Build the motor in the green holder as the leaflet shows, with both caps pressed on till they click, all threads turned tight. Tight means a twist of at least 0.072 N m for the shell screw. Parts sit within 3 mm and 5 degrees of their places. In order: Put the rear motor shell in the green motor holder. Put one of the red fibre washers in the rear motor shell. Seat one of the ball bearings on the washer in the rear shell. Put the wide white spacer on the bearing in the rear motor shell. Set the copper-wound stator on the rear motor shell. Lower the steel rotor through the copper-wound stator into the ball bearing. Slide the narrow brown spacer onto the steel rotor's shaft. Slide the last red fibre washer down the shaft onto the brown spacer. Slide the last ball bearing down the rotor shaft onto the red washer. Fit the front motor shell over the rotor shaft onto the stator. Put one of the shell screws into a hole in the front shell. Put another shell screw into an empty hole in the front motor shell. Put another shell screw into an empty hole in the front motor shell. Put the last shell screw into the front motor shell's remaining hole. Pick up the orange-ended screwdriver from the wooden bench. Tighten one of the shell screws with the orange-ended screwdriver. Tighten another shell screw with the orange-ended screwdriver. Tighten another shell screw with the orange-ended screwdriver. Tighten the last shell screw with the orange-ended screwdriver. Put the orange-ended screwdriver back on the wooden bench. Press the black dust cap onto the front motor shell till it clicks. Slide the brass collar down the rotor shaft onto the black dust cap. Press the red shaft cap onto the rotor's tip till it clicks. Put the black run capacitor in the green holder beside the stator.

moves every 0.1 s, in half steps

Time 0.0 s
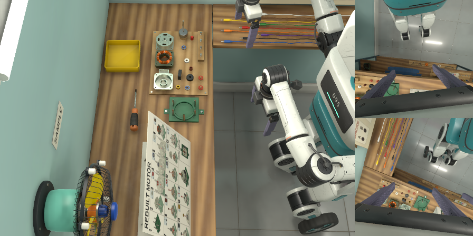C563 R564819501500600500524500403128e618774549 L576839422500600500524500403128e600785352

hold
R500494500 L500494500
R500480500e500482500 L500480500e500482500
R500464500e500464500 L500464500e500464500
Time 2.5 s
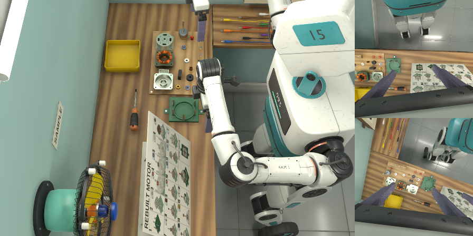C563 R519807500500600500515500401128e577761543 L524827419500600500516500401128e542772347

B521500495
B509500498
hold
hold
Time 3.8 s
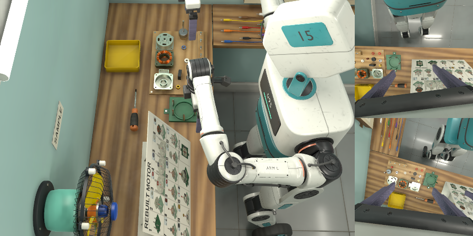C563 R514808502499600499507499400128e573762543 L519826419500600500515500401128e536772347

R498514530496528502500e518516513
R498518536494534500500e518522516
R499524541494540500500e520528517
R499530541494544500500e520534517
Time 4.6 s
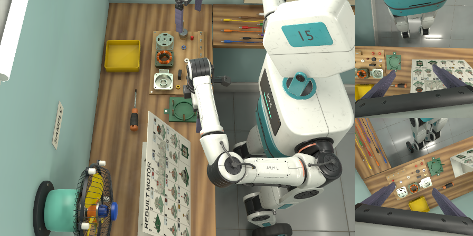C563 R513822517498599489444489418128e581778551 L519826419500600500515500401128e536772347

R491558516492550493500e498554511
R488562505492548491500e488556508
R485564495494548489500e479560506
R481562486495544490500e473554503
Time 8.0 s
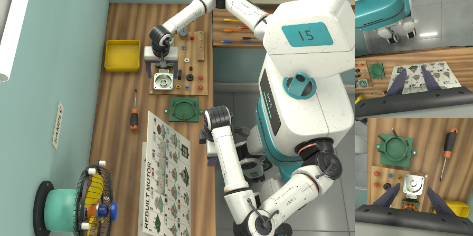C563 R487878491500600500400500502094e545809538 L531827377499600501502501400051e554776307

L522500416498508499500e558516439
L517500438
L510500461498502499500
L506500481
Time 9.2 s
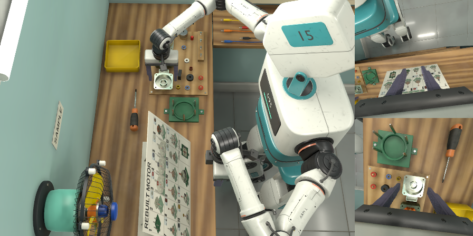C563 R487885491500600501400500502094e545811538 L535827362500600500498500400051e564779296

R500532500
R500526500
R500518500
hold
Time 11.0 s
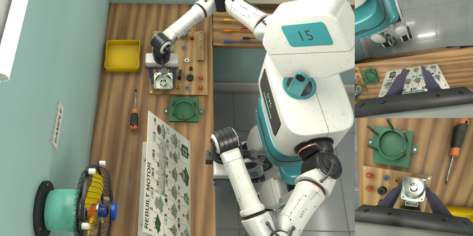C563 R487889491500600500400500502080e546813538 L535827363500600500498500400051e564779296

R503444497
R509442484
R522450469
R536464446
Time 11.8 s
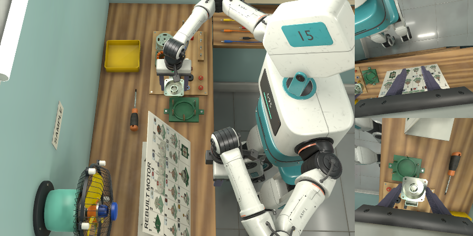C563 R500875471500600501400499502080e541811534 L535827363500600500498500400051e564779296

R550500427e470506471
R536498446
R522498466
R510498482
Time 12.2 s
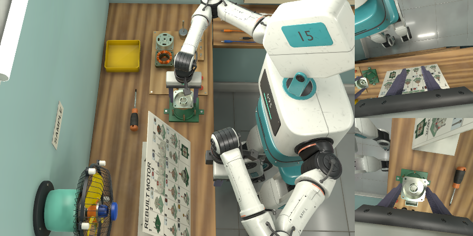C563 R509874459500600500400500502080e535813529 L535827362500600500498500400051e564779296

hold
hold
hold
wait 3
R500512500
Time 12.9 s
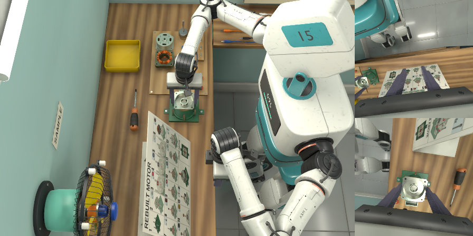C563 R509874458500600500400500502080e535813528 L535827363500600500498500400051e564779296

R500526500
R500534500
R500534500
R500528500
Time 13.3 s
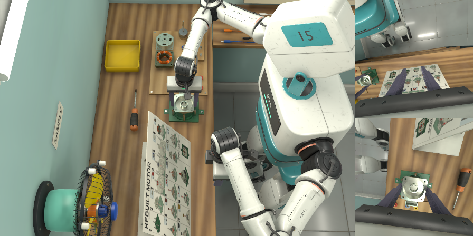C563 R509881458500600500400500502080e536815528 L535827363500600500498500400051e564779296

R500524500
R500528500
R500534500
R500530500
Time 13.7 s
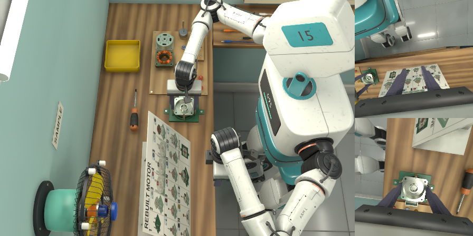C563 R509888458500600500400500502080e536818528 L535827363500600500498500400051e564779296

R500518500
R500508500
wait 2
R500500500500500500510
R500500500500500500509
hold
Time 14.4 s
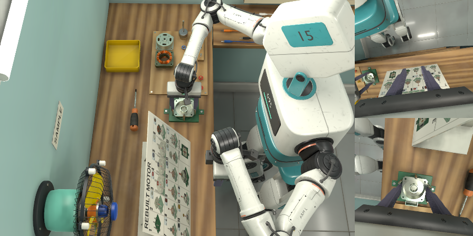C563 R509890458500600500400500502080e537819528 L535827363500600500498500400051e564779296

hold
hold
hold
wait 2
R500492500
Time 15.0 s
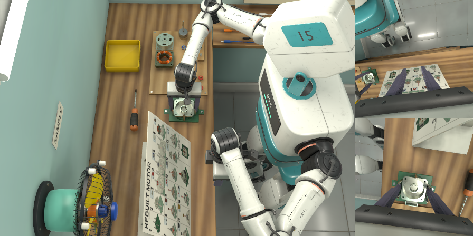C563 R509890458500600500400500502089e537819528 L535827363500600500498500400051e564779296

R500478500
R500460500
R502448504
R510450516
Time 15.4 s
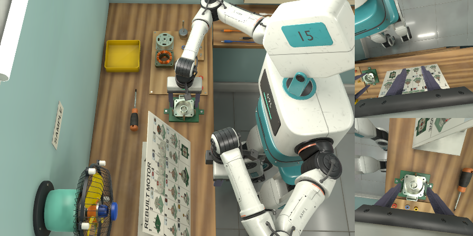C563 R509881459500600500400500502089e536816529 L535827362500600500498500400051e564779296

R522462532500500500460
R536480553500500500460
R548496570500500500460
R551506578
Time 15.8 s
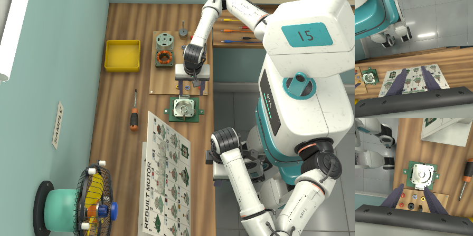C563 R516877469499600500400499502070e546811539 L535827362500600500498500400051e564779296

R551510578501500498463
R544524565
R535538548
R519540530
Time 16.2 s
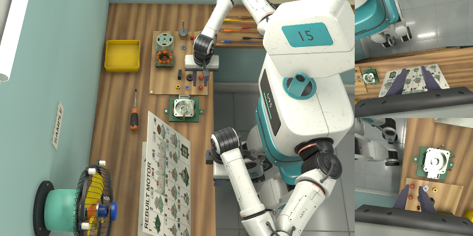C563 R526883484500600500400500502033e563806548 L535827363500600500498500400051e564779296

R507532514
R502518504500502500500
hold
hold
hold
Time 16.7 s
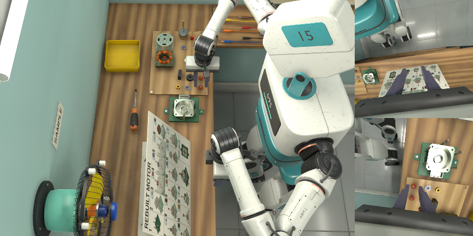C563 R527886485500600500400500503033e565806549 L535827363500600500498500400051e564779296

hold
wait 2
R500514500
R501526498
R503530500
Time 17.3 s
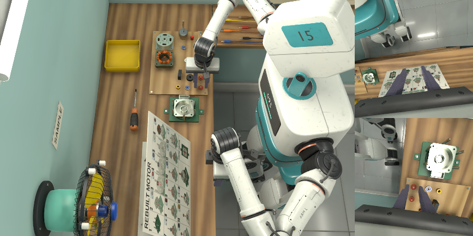C563 R527889485500600500400500503033e564807549 L535827363500600500498500400051e564779296

R502524501
R499514502
hold
hold
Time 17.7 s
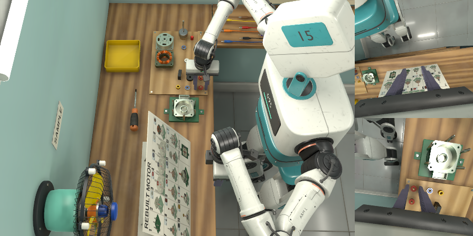C563 R527893485500600500400500503033e564808548 L535827363500600500498500400051e564779296

hold
R501500498500500500477
hold
R500500500
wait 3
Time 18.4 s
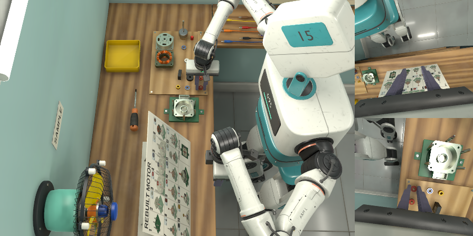C563 R527893485500600500400500503021e564808548 L535827363500600500498500400051e564779296

hold
hold
R500490500
R500476500
R495460493
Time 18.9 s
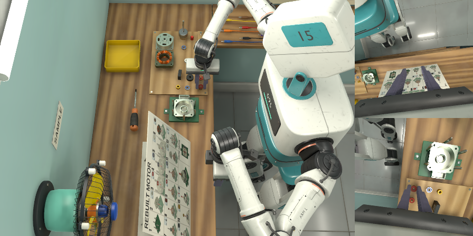C563 R527889485500600500400500503021e564807549 L535827363500600500498500400051e564779296

R489448482
R475448462e455506479
R460458442e426516463
R449474427
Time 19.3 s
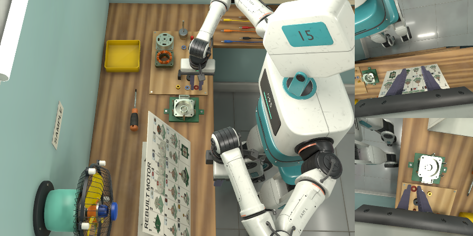C563 R520879475500600500400500503021e555808544 L535827363500600500498500400051e564779296

R446490419
R448502423
R457514434
R471530457
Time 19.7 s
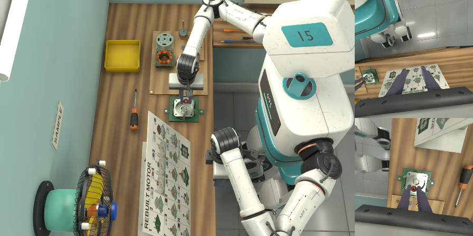C563 R510880460500600501400500503021e538814531 L535827362500600500498500400051e564779296

R486540477
R494536492
R500526500
R502514501
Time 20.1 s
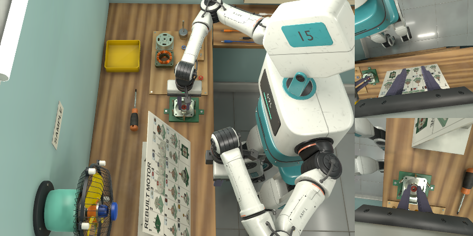C563 R509887458500600500400500503021e536818528 L535827363500600500498500400051e564779296

hold
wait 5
R498502499
R498506499
R498508499
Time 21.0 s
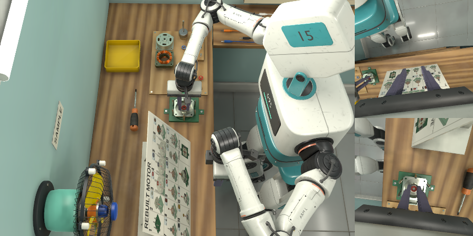C563 R509888458500600500400500503021e537818528 L535827362500600500498500400051e564779296

R500506500
hold
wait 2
R500500500500500500510
R500500500500500500506
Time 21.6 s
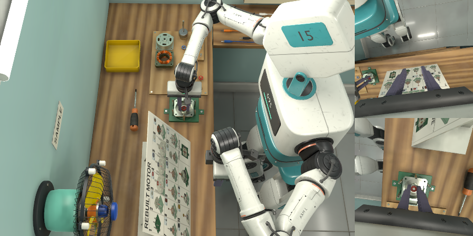C563 R509889458500600500400500503021e537819528 L535827363500600500498500400051e564779296

hold
hold
hold
hold
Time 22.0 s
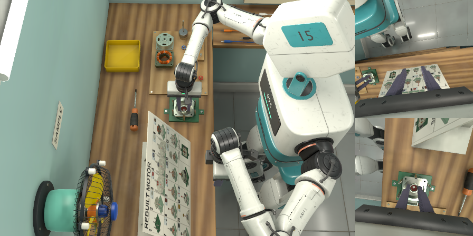C563 R509889458500600500400500503027e537819528 L535827363500600500498500400051e564779296

hold
hold
R500490500
R500476500
R499456502
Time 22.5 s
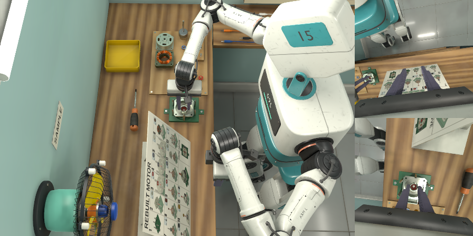C563 R509885458500600500400500503027e536818528 L535827363500600500498500400051e564779296

R501444508500500500504
R505452528
R508470552
R511492579
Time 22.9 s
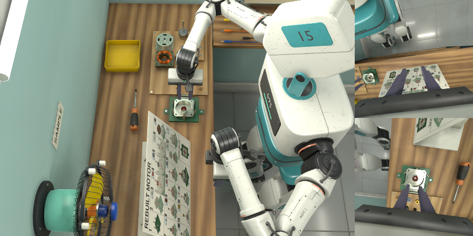C563 R510876466499600500400499503031e540813533 L535827362500600500498500400051e564779296

R514510594
R515532587
R511544570
R506544548
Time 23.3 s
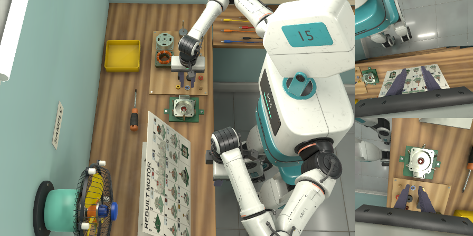C563 R513884484500600500400500503031e555809544 L535827363500600500498500400051e564779296

R502534525
R502520510
R500506503
hold
hold
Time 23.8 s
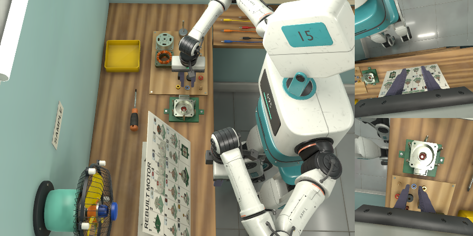C563 R513887486500600500400500503031e558809546 L535827363500600500498500400051e564779296

hold
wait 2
R500508500
R500516500
R500524500
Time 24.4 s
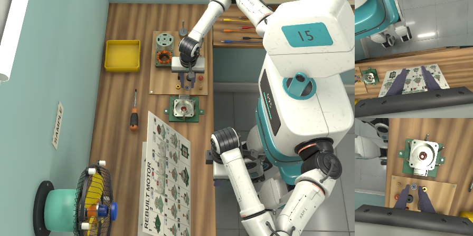C563 R513889486500600500400500503031e557810545 L535827363500600500498500400051e564779296

R500526500
R500520500
R500514500
hold
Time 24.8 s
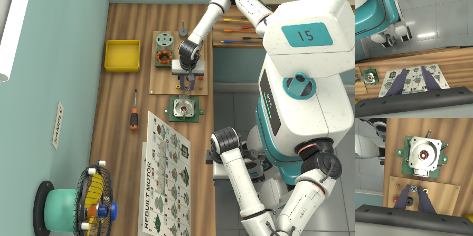C563 R513893486500600500400500503031e557811545 L535827363500600500498500400051e564779296

hold
hold
R500500500500498500480
hold
hold
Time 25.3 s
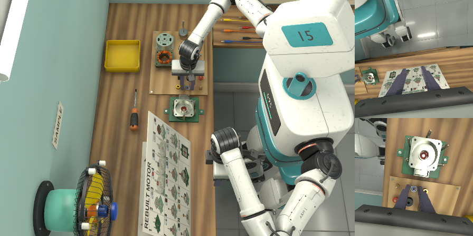C563 R513893486500600500400500502031e557811545 L535827363500600500498500400051e564779296

hold
hold
hold
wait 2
R500490500
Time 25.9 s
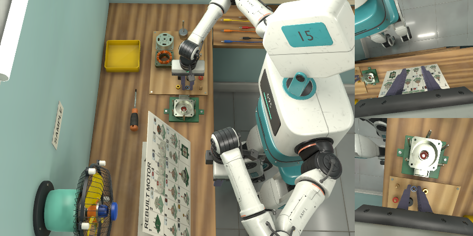C563 R513893486500600500400500502021e557811545 L535827363500600500498500400051e564779296

R500476500
R498456496
R499442486e490484496
R496442465e471492485
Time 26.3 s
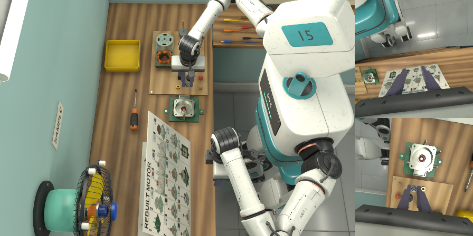C563 R513883484499600500400499502021e557809545 L535826363500600500498500400051e564779296

R492450442e451506471
R487468423e433516455
R486486412e425520443
R488504416
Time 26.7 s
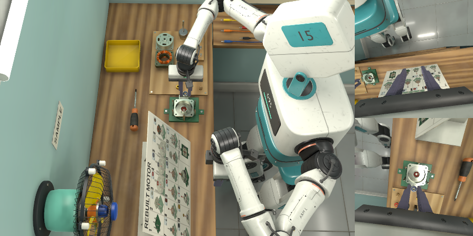C563 R510877466500600501400500502021e543811536 L535827362500600500498500400051e564779296

R490518428
R494534455
R497544479
R500538494
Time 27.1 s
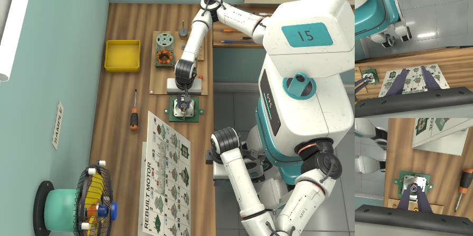C563 R509885458500600500400500502021e536817528 L535827363500600500498500400051e564779296

R500526500
hold
R500504500
hold
hold
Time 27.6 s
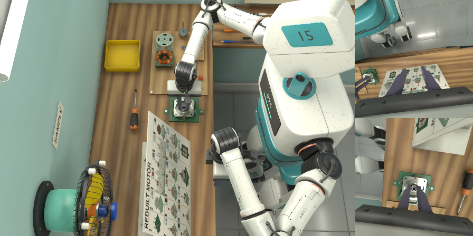C563 R509887458500600500400500502021e536818528 L535827363500600500498500400051e564779296

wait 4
R500502500
R500504500
R500506500
R500506500
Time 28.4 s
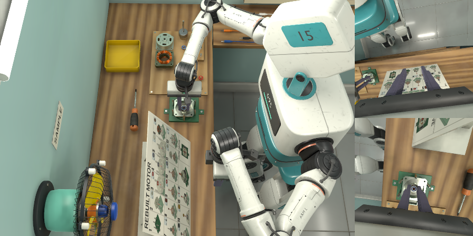C563 R509888458500600500400500502021e537818528 L535827363500600500498500400051e564779296

R500506500
R500504500
hold
hold
R500502500500502500510
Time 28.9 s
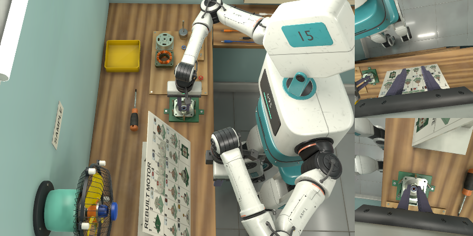C563 R509889458500600500400500502021e537819528 L535827363500600500498500400051e564779296

R500502500500502500507
hold
hold
hold
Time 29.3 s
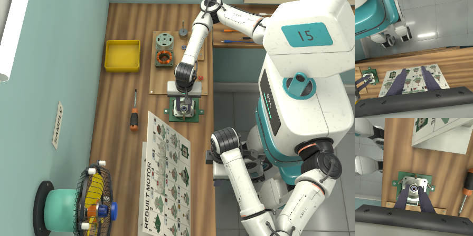C563 R509889458500600500400500503031e537819528 L535827363500600500498500400051e564779296

hold
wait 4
R500496500
R500492500
R500492500
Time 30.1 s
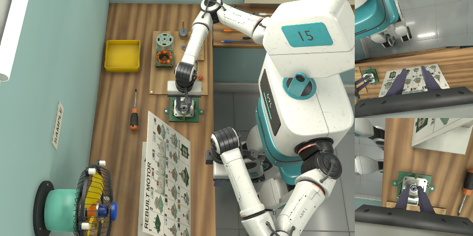C563 R509888458500600500400500503028e537818528 L535827363500600500498500400051e564779296

R500492500
hold
hold
R499500502500498500472
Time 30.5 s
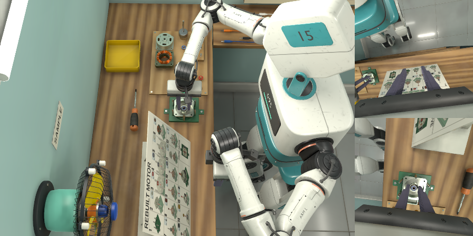C563 R509887458500600500400500503028e536818528 L535827363500600500498500400051e564779296

hold
R500500500
hold
hold
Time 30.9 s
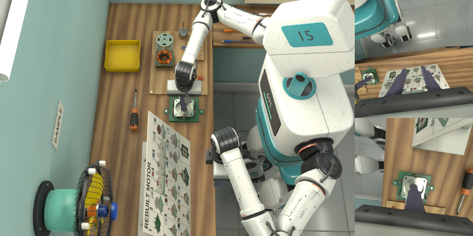C563 R509887458500600500400500502000e537818528 L535827363500600500498500400051e564779296

hold
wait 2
R500504500
R500508500
R500512500
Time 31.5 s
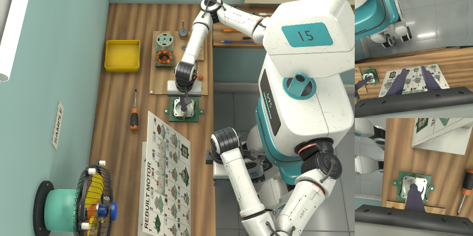C563 R509888458500600500400500502000e537818528 L535826363500600500498500400051e564779296

R500516500
R500524500
R500530500
R502534501
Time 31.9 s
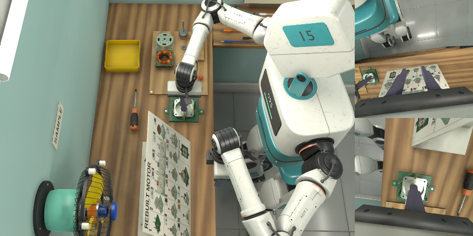C563 R509889458499600500400499502000e537819528 L535826362500600500498500400051e564779296

R502532501
hold
hold
R502520501
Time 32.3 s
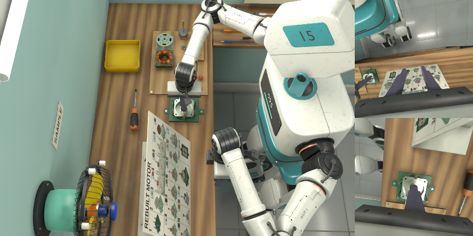C563 R509889458500600500400500502000e537819528 L535827362500600500498500400051e564779296

R502506501
R502482501
R502454504
R500444518500502500500
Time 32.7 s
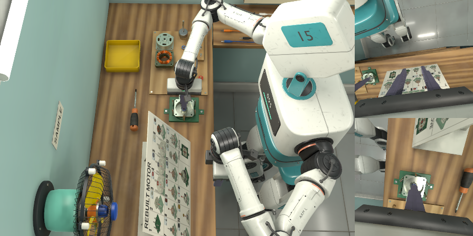C563 R509883459500600500400500502000e537817528 L535826362500600500498500400051e564779296

R501454538500500500533
R503474566
R506490587
R507502599
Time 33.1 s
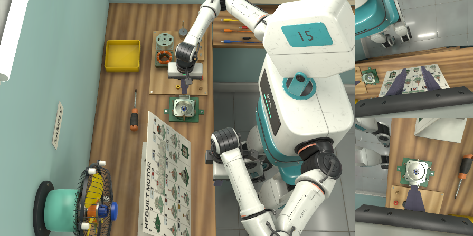C563 R510878475500600500400500502008e546811538 L535826363500600500498500400051e564779296

R507508602
R505512602
R505516602
R506520600
